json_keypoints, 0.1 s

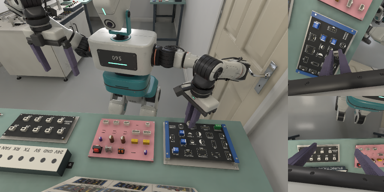R 334 -165 241, 0 0 -100, 0 100 0, 128. L 352 381 88, 0 -1 -100, -75 -66 0, 16. Base. Camera 753 302 583, -70 -19 -69, -25 97 -1
{"right": {"points": [333.9, -165.2, 361.3, 333.9, -239.0, 241.2, 333.9, -91.0, 241.4]}, "left": {"points": [352.2, 381.9, 207.5, 338.7, 368.8, 87.6, 366.0, 392.8, 87.5]}, "base": [0.0, 0.0, 0.000]}

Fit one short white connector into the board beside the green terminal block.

{"right": {"points": [333.9, -165.0, 361.3, 334.0, -239.0, 241.3, 333.9, -91.0, 241.3]}, "left": {"points": [349.0, 439.8, 206.8, 335.5, 433.7, 86.8, 362.4, 445.8, 86.8]}, "base": [-0.1, 0.0, 0.000]}
